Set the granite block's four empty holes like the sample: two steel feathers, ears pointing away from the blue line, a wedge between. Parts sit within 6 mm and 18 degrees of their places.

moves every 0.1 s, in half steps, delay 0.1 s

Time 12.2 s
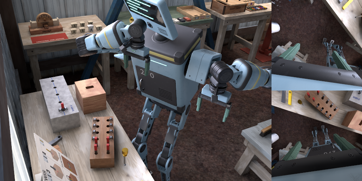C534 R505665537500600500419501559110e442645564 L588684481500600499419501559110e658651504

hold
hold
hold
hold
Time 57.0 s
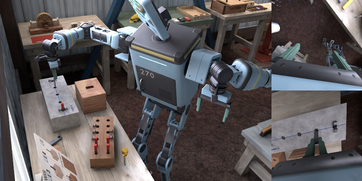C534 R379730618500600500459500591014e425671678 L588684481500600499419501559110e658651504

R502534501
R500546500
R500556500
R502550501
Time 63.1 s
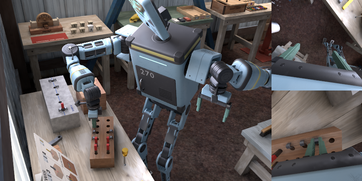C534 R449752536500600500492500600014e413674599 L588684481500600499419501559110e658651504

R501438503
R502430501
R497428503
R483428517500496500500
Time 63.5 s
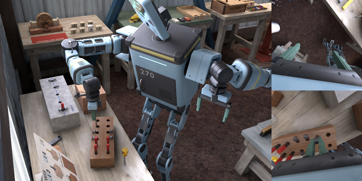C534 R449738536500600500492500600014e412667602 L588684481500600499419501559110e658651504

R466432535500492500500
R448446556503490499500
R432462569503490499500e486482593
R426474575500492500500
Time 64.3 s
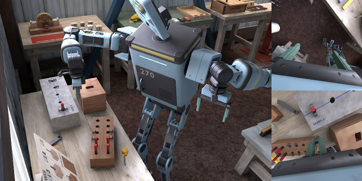C534 R422722565501600500479500598014e409664641 L588684481500600499419500559110e658651504

R423498578502490501500
R425498579502492501500
R423500578499492502500
R423500578499492502500
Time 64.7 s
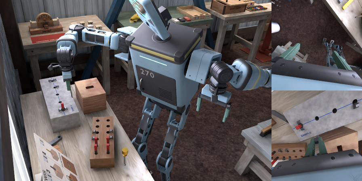C534 R405722582500600500472500596014e414667659 L588684481500600499419500559110e658651504

R423500578500492500500
R425500579500490500500
R425500579502490501500
R423502577502492501500
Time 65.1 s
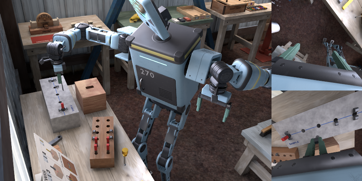C534 R388722600501600500466500594014e419669670 L588684481500600499419500559110e658651504

R426504575500492500500
R437502562499492502500
R454502545499492502500
R473502527502494501500
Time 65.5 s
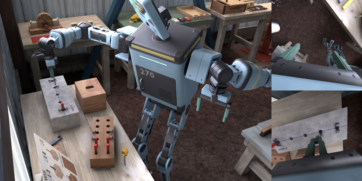C534 R374723614500600500460500592014e422670674 L588684481500600499419501559110e658651504

R490502511
hold
hold
hold
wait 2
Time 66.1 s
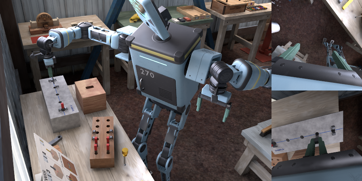C534 R373723616500600501459499591014e422670674 L588684481500600499419501559110e658651504

R499516497
R499532496
R499534497
R499530497
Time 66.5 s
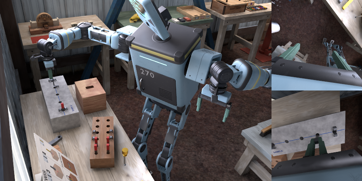C534 R373728615500600501459499591014e422670674 L588684481500600499419501559110e658651504

R500530500
R500536500
R498546499
R498554499
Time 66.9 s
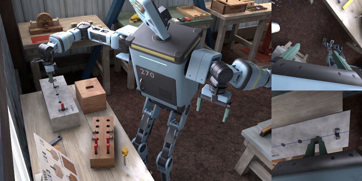C534 R373737615500600501459499591014e421670673 L588684481500600499419501559110e658651504

R498550499
R499538497
R499522497
R499510497497500501521
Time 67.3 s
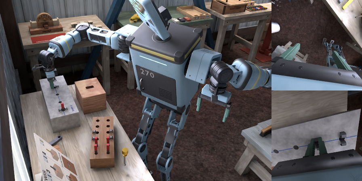C534 R372745615500600501459499591014e420671671 L588684481500600499419501559110e658651504

hold
hold
hold
hold
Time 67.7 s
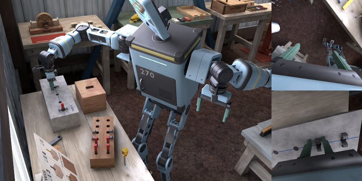C534 R372746615500600500459500591035e420671671 L588684481500600499419501559110e658651504

hold
R502478501
R505458498
R527458478500504500500
R552466455502506501500
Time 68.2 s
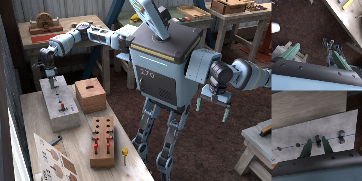C534 R375739613500600500460500592035e421670673 L588684481500600499419501559110e658651504

R569478438502506501500
R578488430501508498500
R582494427501508498500
R581496429500508500500
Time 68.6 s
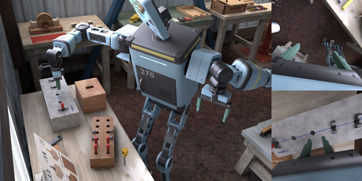C534 R391735598500600501465499594035e419670669 L588684481500600499419501559110e658651504

R582498427500506500500
R583500428501506498500e474496448
R583500428499508497500
R582498427498508499500
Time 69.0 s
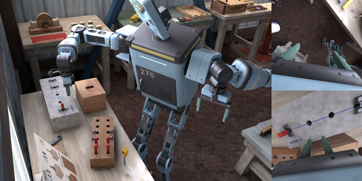C534 R410735582500600500470500596035e413670658 L588684481500600499419501559110e658651504

R583502428500508500500
R582502427500508500500
R582502427500508500500e482498408
R582504427500506500500e487496402
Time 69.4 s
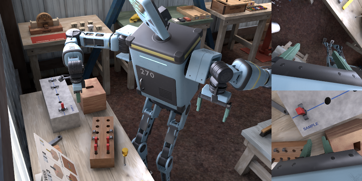C534 R428736566500600501476499597035e408670639 L588684481500600499419501559110e658651504

R582504427498506499500e494500400
R582506427498508499500e501506398
R582506427498508499500e508506395
R583510430501508498500e517508394
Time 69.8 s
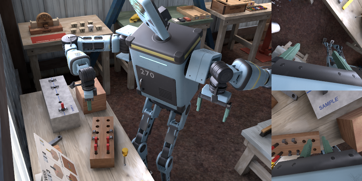C534 R446737550500600500481500598035e408671616 L588684481500600499419501559110e658651504

R583512430501508498500e525512394
R582516427498506499500e534514395
R581526429500506500500e539518399
R575528434500508500500
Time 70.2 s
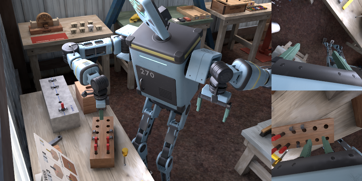C534 R464741534500600501487499599035e416674592 L588685481500600499419501559110e658651504

R556534450498508499500
R537536469498506499500
R518526485
R504514495
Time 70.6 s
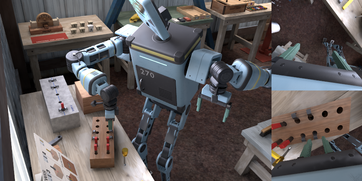C534 R473748526500600501491499600035e422679581 L588684481500600499419501559110e658651504

hold
hold
hold
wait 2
R501518498
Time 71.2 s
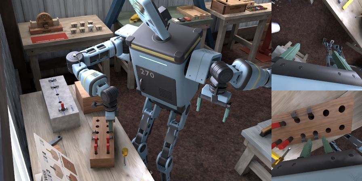C534 R473748526500600500491500600035e422679582 L588684481500600499419501559110e658651504

R499534496
R499536497
R501526498
R502514501
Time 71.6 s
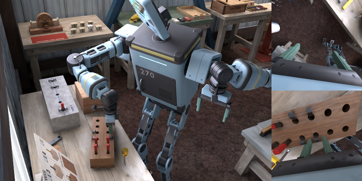C534 R473754525500600500491500600035e423683581 L588684481500600499419501559110e658651504

R500504500
hold
R498500499500502500466
hold
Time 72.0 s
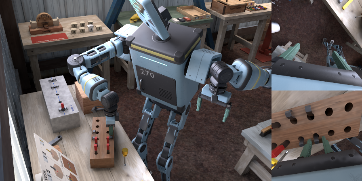C534 R473756525500600500492500600034e423683581 L588684481500600499419501559110e658651504

hold
hold
hold
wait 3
R500484500
